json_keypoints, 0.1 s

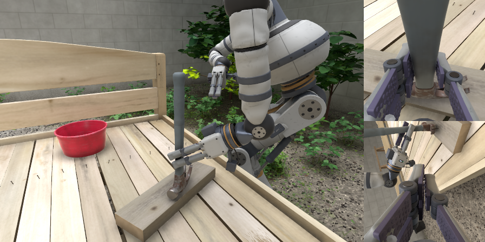R 192 139 254, -5 91 -40, -4 -40 -91, 0. L 217 498 157, 87 -2 -49, -5 -100 -5, 26. Camera 14 1058 470, 31 -89 -33, -95 -32 -1
{"right": {"points": [197.8, 29.6, 301.9, 192.4, 143.3, 262.8, 191.5, 135.3, 244.5]}, "left": {"points": [112.5, 500.9, 216.4, 215.6, 475.5, 156.0, 218.0, 521.0, 158.1]}}

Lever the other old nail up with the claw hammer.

{"right": {"points": [197.8, 29.5, 302.0, 193.2, 151.3, 281.1, 190.7, 127.0, 226.3]}, "left": {"points": [112.8, 482.4, 218.5, 216.4, 475.5, 157.5, 217.6, 495.4, 160.6]}}
